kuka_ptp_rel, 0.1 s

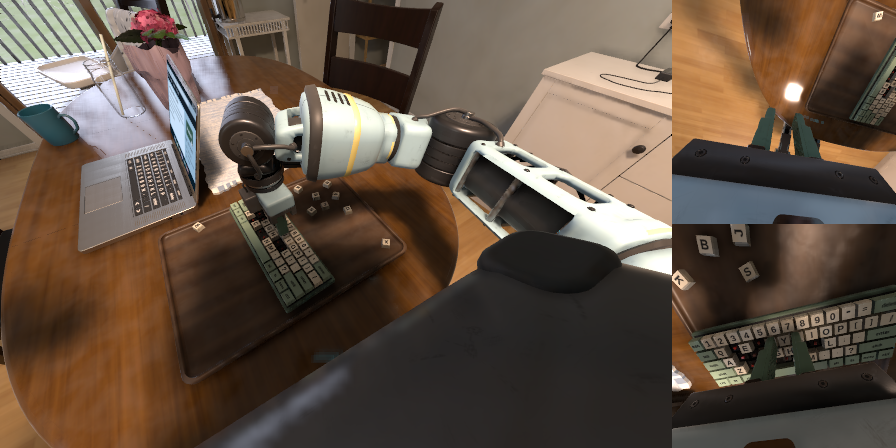R joints 113 22 -78 95 -99 99 -25, 521 -70 54, 0 0 -100, -99 -11 0, 22. L joints 153 57 -88 118 -62 106 -109, 406 263 259, -1 0 -100, 11 -99 0, 25. Torso joints 301. Base. Camera 212 -36 429, 53 -29 -79, -48 -88 0

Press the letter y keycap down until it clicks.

; hold
